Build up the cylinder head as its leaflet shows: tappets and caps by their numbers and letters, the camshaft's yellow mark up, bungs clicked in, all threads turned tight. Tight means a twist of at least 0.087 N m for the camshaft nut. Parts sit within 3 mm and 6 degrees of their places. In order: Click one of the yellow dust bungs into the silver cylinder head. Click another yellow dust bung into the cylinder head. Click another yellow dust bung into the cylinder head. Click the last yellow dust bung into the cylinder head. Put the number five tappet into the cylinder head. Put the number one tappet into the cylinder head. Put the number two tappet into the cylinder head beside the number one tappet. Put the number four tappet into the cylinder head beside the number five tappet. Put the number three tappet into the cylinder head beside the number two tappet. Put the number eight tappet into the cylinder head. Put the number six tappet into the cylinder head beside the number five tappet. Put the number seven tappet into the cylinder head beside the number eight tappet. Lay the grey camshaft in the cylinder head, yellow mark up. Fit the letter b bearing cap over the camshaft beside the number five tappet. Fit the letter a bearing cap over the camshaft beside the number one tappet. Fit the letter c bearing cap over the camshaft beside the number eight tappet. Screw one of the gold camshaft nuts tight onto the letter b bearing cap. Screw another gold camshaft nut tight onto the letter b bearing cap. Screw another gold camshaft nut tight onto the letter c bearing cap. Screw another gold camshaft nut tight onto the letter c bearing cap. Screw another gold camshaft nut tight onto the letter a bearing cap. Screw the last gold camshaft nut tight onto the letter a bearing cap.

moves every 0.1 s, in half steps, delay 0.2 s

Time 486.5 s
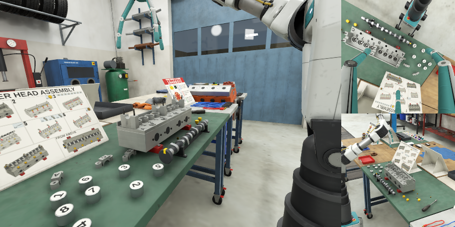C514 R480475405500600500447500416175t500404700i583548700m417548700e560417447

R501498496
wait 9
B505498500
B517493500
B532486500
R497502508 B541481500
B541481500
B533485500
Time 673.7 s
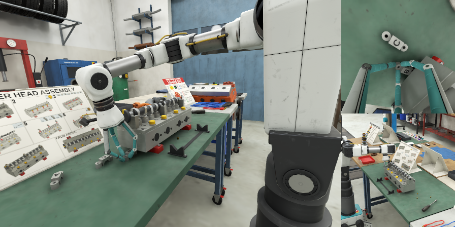C514 R456573389514596524537473589016t500487698i513507698m487507698e506476432

R507496478t500510497m516492494
R510496471i484492494
R509496468
R511496469
R511496469
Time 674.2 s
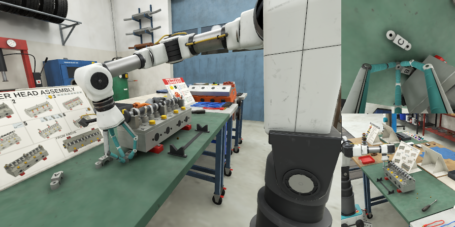C514 R457573386514596524537473589016t500487698i513507699m487508699e505476431

R511498469
R508494469
R503474473
R498444477
R493402478
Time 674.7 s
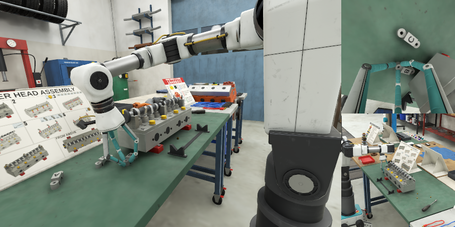C514 R459572380514596524537473589016t500487698i513507699m487508699e503476428

R489370476
R489346473500494500500i484493494
R489336476501484498500
R498334492503468499500
R510338514503454499500
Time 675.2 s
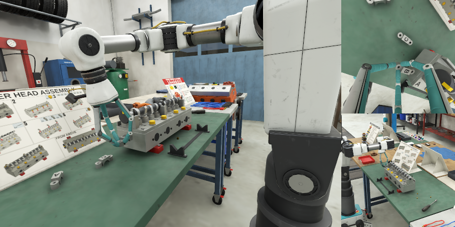C514 R457549375513596524535473590016t500487698i513507699m487508699e502466427

R529358550501442498500e564388542
R546384580501436498500e590402566
R556422604500432500500e612434588
R562454614500432500500
R563478620501430498500
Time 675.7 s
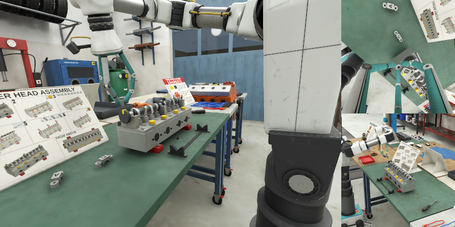C514 R461518384503596528500472596016t500487698i513507699m487508699e510444432

R564494621501430498500
R565504619501430498500t500509497i483494494
R566510622501432498500
R569516629501432498500e682544569
R570518634501432498500e694560558
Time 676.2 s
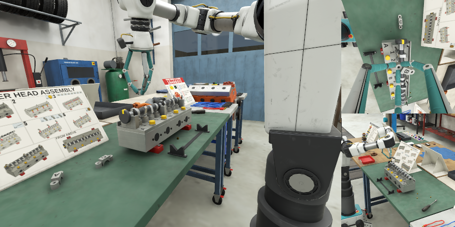C514 R473515410488596525452472583016t500487698i513508699m487508699e540444453

R571522637503436499500
R568524630503446499500i484492494m517493493
R554528604503460499500
R538528570503474499500
R519520534
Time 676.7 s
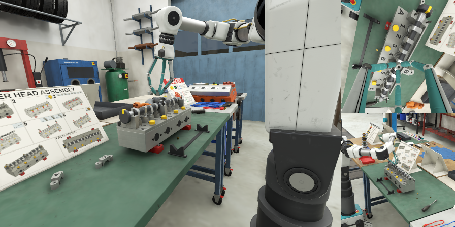C514 R488520438478596518420472553016t500487698i513508699m487507699e579456464

hold
hold
hold
hold
hold
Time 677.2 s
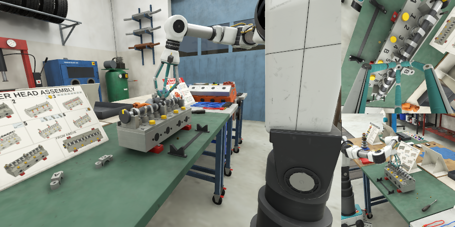C514 R491524445477596517416472546016t500487698i513507699m487508698e590461464

hold
R501498498
R502502497498500499500
R502506497
R501510496
R499512497
R499512497
R501512496
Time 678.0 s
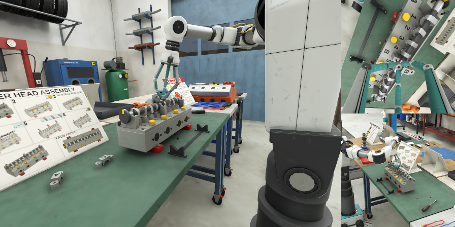C514 R491525445478596516416473546016t500487698i513507699m487508698e590461464

R501512496
R501512496
R501512498
R501512498
R502512497
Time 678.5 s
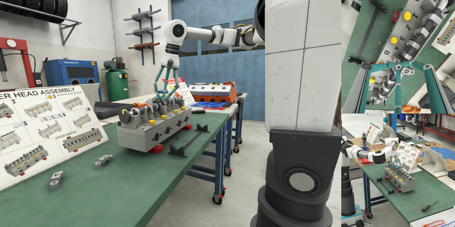C514 R491528445478596516416473546016t500487698i513507699m487508698e590462464

R501512496
R501512496
R499510497
hold
hold
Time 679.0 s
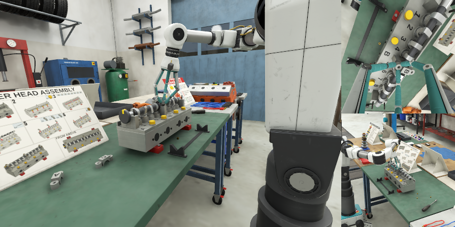C514 R491532445478596516416473546016t500487698i513507699m487508698e590463464

hold
R502498497t500506498i488495496m512495496
Rt500502500i496499499m504499499
Rt500499500i501500500m499500500
Rt500498500i501501500m499500500
Rt500498500i501501500m499501500
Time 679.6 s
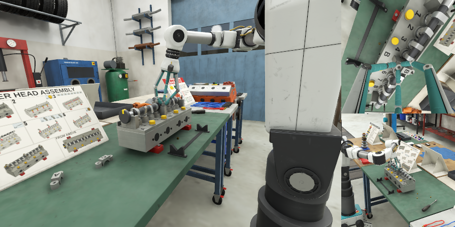C514 R491533445478596516416473546016t500487698i513508699m487508699e590463464

Rt500498500i502501500m498501500
Rt500493500i505503500m495503500
Rt500493500i505503500m495503500
Rt500494501
Rt500497501i502501500m498501500
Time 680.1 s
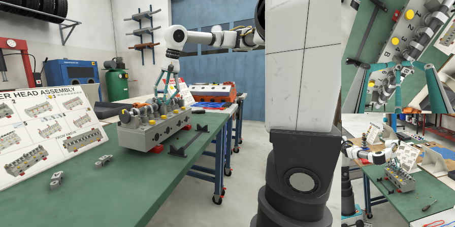C514 R491533445478596516416473546025t500483698i517510699m483510699e590463464

R499492497
R499474497
R492452490
R466438464498498499500e456472502
R439440436498496496500e410462499
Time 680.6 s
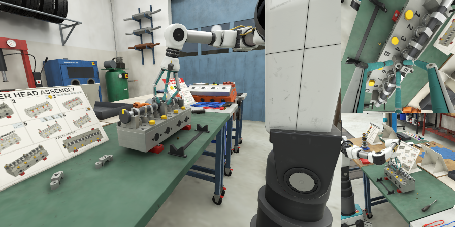C514 R491531445478596516416473547035t500476699i521512699m479512699e590463464

R410456410499494494500
R396474396498492492500
R390486390498490492500
R389494389497490491500
R389500389495488492500e350484455
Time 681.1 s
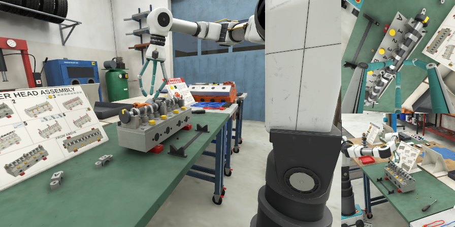C514 R476521430481597514413477544035t500476699i521512699m479512699e570456464

R389504389495488492500
R390506390495486492500
R390508390495486492500
R391514388494486491500
R390520390494486491500
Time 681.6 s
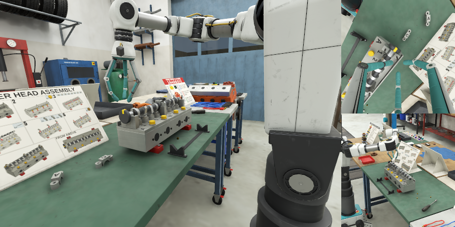C514 R452522407487599510408485536035t500476699i521512699m479512699e536452453

R392528391494486491500
R395538393495484492500
R398552397495486492500
R403568403494486494500
R413588414496488495500
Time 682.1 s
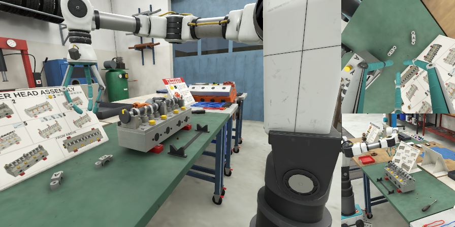C514 R428528383495600504404494527035t500476699i521512699m479512699e508456433

R427606429495488497500
R447620446497490498500
R465622465497492498500
R483602482
R493574493
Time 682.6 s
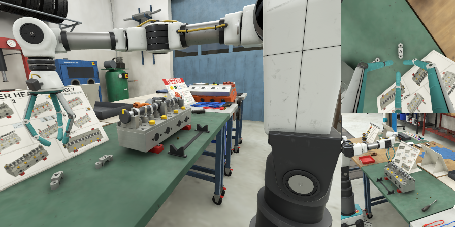C514 R412549367500600500402500518035t500476699i521512699m479512699e492469411

R499540497
hold
hold
hold
hold
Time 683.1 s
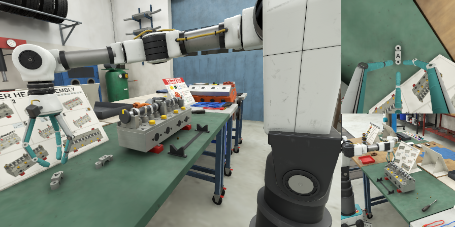C514 R410562366500600499401500517035t500476699i521512699m479512699e490478406

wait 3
R501520498
R503542499
R504560498503502499500
R501556498
R502538497
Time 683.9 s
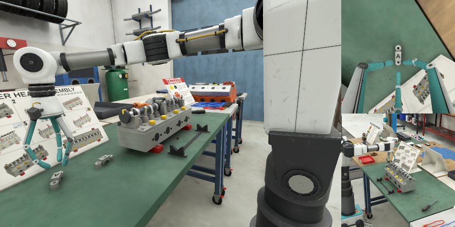C514 R411565366500600499401500517035t500476699i521512699m479512699e490479406

R501518498500500500500
hold
hold
hold
R501498496t500502500i498499500m501499500
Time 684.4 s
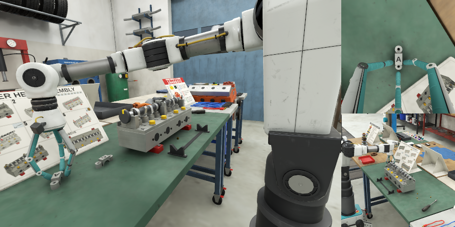C514 R411573366500600500402500518035t500476699i521512699m479512699e490484404

R501500496t500508500i493496500m506496500
Rt500511500i490494500m509494500
Rt500501500i498499500m501499500
Rt500504498i493496497m506497498
Rt500510496i488492494m511494495
R501498498t500513495i484490493m515492494
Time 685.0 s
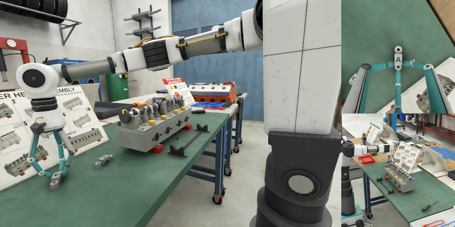C514 R411573366500600500402500518021t500483700i515509700m486508699e490484404

R501494498t500507498i491494497m506496498
R501476498
R504450501500504500500i492494497
R516416508500522500500
R531392518500544500500
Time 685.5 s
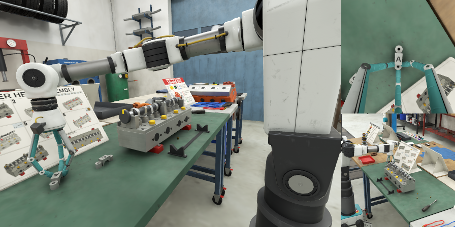C514 R411572366500600500402500518016t500485698i512508698m488507698e490483405

R549390527500566500500e528432566
R561400535500580500500t500508497i491492496m508496497
R566418538500588500500t500509497i489491496m510495497
R565430540499592497500t500511497i487490495m512494496
R563438539499594497500m511493496
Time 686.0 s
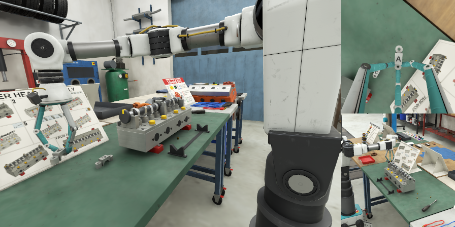C514 R417553370499600500413499549016t500485698i512508698m488507698e494471416

R562444536499594497500
R562446536501592498500
R562450536498592499500
R562450536498592499500
R564452537498594499500
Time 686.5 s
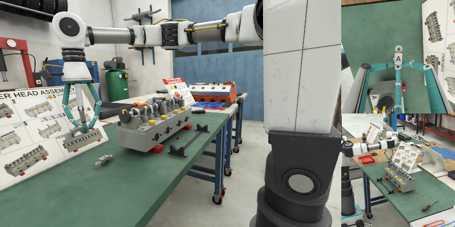C514 R431540379500600500464500593015t500485698i512508698m489507697e504463430

R566452538501594498500
R569452540501592498500
R573452543501592498500e565466547
R576452548498592499500
R584456550498590499500
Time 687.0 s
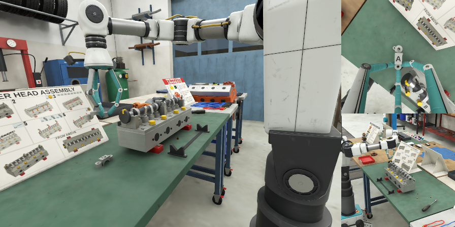C514 R445529388500600500531500595015t500485698i512508698m489507697e516456441

R588464552499582497500
R573486543501564498500
R549508527501542498500
R524516511501522498500
hold
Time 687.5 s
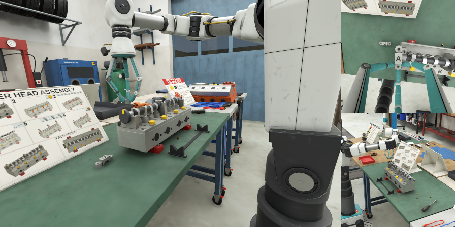C514 R462521399499600499581501559015t500485698i512508698m489507697e534451452

Rt500507498i493493497m505497499
R501500496
Rm505496498
hold
hold
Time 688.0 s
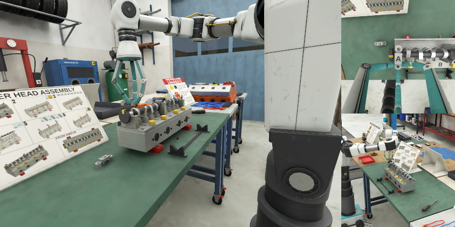C514 R465524401500600500586500550016t500485699i512508698m488507698e536452454

hold
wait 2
R502500497501496503500
R503504495501492503500
R505508496502490504500
R502510497
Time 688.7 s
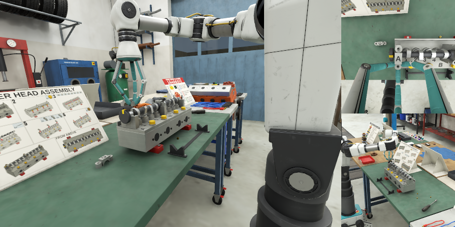C514 R465524400500600500586500552016t500485699i512508698m488506698e536452454

R502512497
R501512496
R501512498
R499512497
R501512498
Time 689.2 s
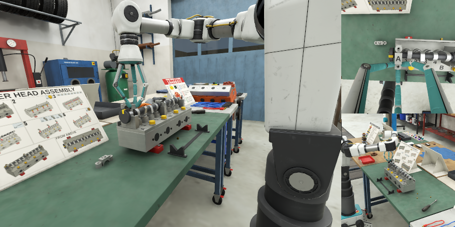C514 R466527400498600501584501555016t500485699i512508698m488506698e537453454

R501512496
R502512497
R502512497
R501512498
R499512497
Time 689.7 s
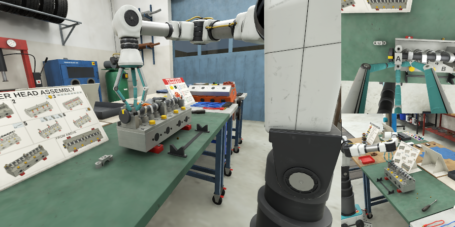C514 R466530400498600501584501555016t500485699i512508698m489506698e537455454

R499510497
R499496497t500508497i489491495m508495497
hold
hold
hold
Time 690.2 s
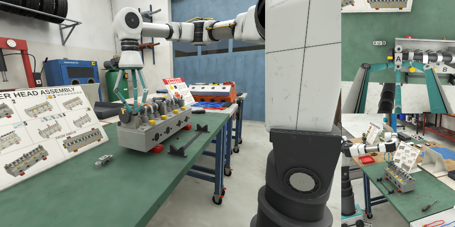C514 R466531400498600500584501555016t500485698i513508698m489507698e537456454

hold
hold
R501498496t500505499i494495498m504497499
Rt500501500i499500500m501500500
Rt500499500i501500500m499500500
Rt500498500i501500500m499501500
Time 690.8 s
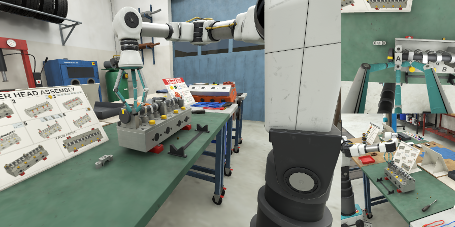C514 R466531400498600501584501555016t500485698i513508698m489507698e536456454

Rt500497500i502500500m498501500
Rt500496500i502501500m497501500
Rt500492501i506503500m494503501
Rt500490502m494503501
Rt500488502m495503501
Rt500487503
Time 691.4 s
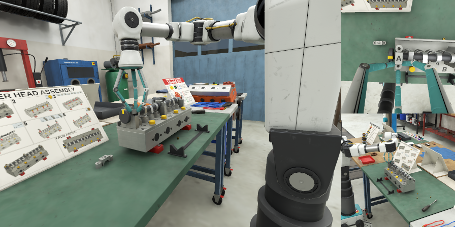C514 R466531400498600501584501555023t500483697i517510699m485509698e536456454

R498488496t500486503i501500501
R496468495t500485503m499501500
R481450485500510500500t500485503
R453446467500528500500t500492502
R430460447498552499500t500506499
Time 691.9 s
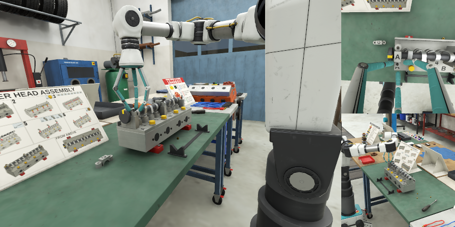C514 R466529400498600500584501555037t500474699i521512700m480512699e537455454

R412488433498572499500t500509499
R412518433500584500500t500508499
R418540439500590500500
R430554447500592500500e434514447
R439566455499594502500
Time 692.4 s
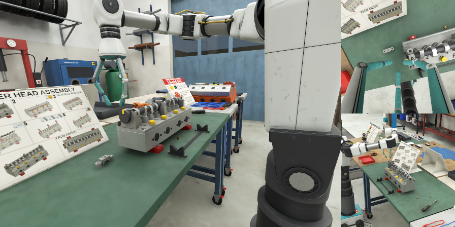C514 R452524390499600500598501520037t500474700i521512700m479512699e522451445

R451578461499594502500
R460592469499594502500
R470604476500590500500
R479614481500586500500
R487612487500570500500
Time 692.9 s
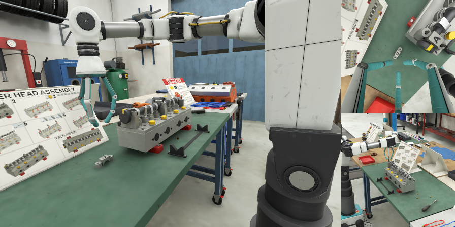C514 R439539381500600500588500452036t500475700i521512700m479512699e509457434

R494592494501546503500
R498562496501524503500
R501530496
R502510497
hold
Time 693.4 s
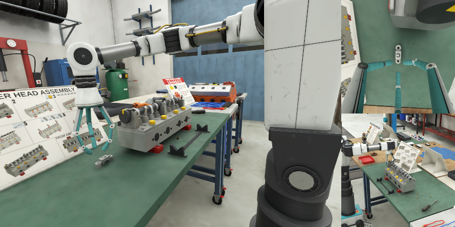C514 R435560379500600500557500418036t500475700i521512700m479512699e505468431

hold
hold
hold
hold
R501498498
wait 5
R501520498
R501544498
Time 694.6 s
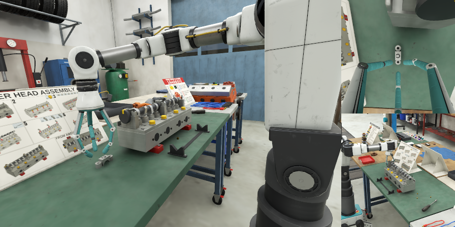C514 R436562379500600500556500417036t500475700i521512700m479512699e505468431

R502560497501502498500
R501558496
R499538497
hold
hold
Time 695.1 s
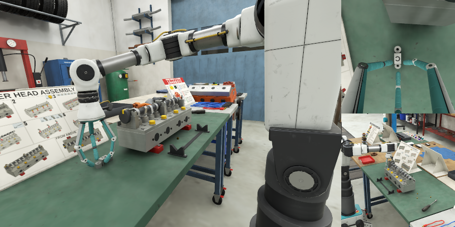C514 R436571379501600500556500417036t500475700i521512700m479512699e504473430

hold
R502500497t500504500i497498500m502499501
Rt500509500i492495500m506496501
Rt500511500i490494500m510494500
Rt500505498i493496498m506496498
Rt500509496i489493495m510494495
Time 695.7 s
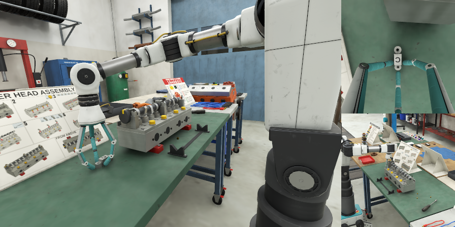C514 R436573379500600500556500417029t500480700i518510700m481511700e504475430

Rt500513494i483489492m514492493
Rm513494495
R501494498t500507498i490492496m507498498
R501474498
R501446498i490491496
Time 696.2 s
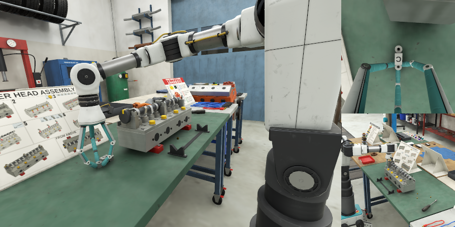C514 R436573379500600500556500417015t500486698i512508699m488506697e504475430

R499406497
R499374497
R502350501500502500500e511418509
R506342506500508500500t500509497i487490494m509496497
R516344523498518499500t500511497i485489493m511495497
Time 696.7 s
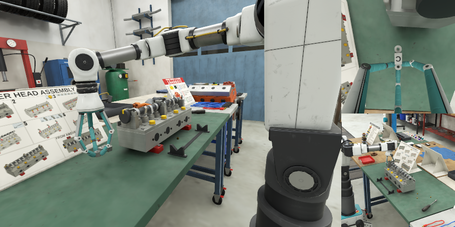C514 R435560379500600500556500417016t500485698i513508699m488507698e505468431

R528350542498528499500i485488493m512495496
R543368569499536497500
R555386591501542498500m511495496
R566412610501546498500
R572430621501550498500
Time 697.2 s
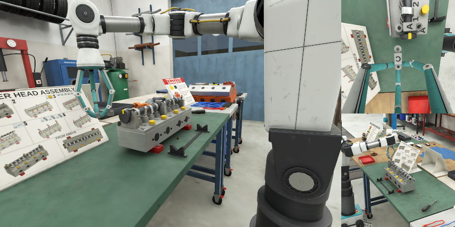C514 R439528386500600500543500410015t500486698i513507699m489506698e513450437

R575452626501552498500
R575464623501552498500
R575478623501554498500e606494553
R573484622501554498500
R573492619501554498500
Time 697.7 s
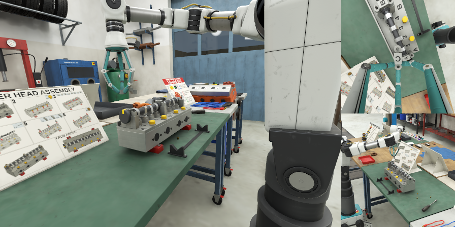C514 R455514412500600500508500400015t500486698i513507699m489506698e535444451

R571496618501554498500t500507498i490491495m505499499
R571500618500554500500
R572502621500554500500i489490495
R575504623501554498500
R575506626501552498500e586514515
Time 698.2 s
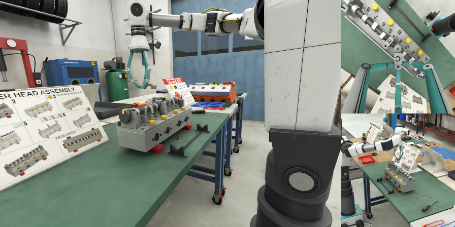C514 R470512438500600500468500405016t500485698i513507699m489507698e556446459

R578508630501552498500
R579510631500552500500
R582514635501550498500
R580518634501546498500
R578524630501540498500
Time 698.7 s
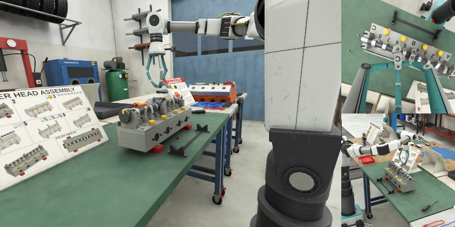C514 R486514466500600499434499425016t500485698i513507699m489507698e575450463

R572530616503534499500
R556536587503524499500
R536538555503514499500t501509497i486489494m506497498
R515526524t501508498i487489494m505498499
Ri488490494m504498499
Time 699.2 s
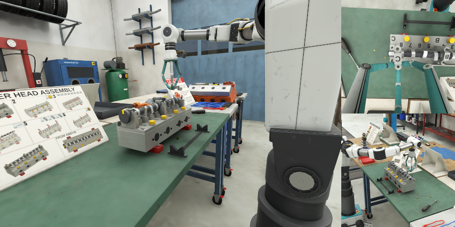C514 R503521493500600499415499447016t500485698i513507699m489507698e587455464

R501500498
R501496496500502500500
hold
hold
hold
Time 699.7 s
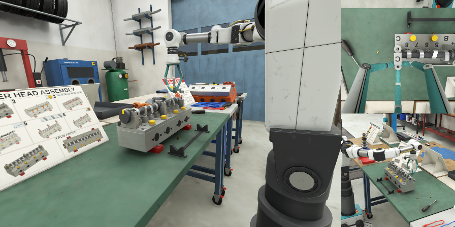C514 R505524497500600499414500449016t500485699i513507698m488507698e588457464

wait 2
R499498497
R498502496501500498500
R495508497502500497500
R495510497t501508497i488489495m504499499e488494500
R498510496e496496499
R501510496e500500500
